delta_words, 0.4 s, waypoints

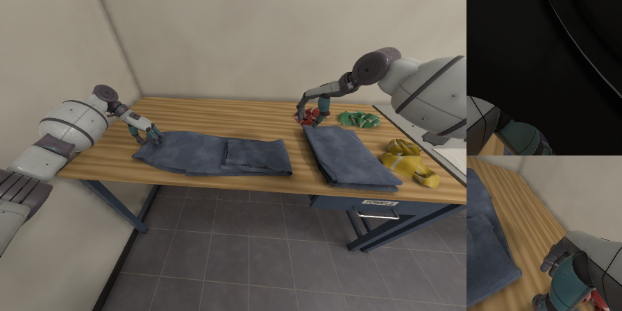R 311 349 562, 0 100 1, -51 -1 86, 45, tips 21 25 153, 29 91 155, 6 91 154. L -412 504 593, 5 100 -1, -100 5 8, 50, tips 21 -18 153, 30 -88 155, 6 -88 155. Base. Head 5 45. Camera 1327, 0 71 71, 100 0 0

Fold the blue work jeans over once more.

R down 1 away 1 open 1t500500500i500500500m500500500 L right 4 down 5 tipaway 0 close 22t500492500i500504499m500507500 B500500500
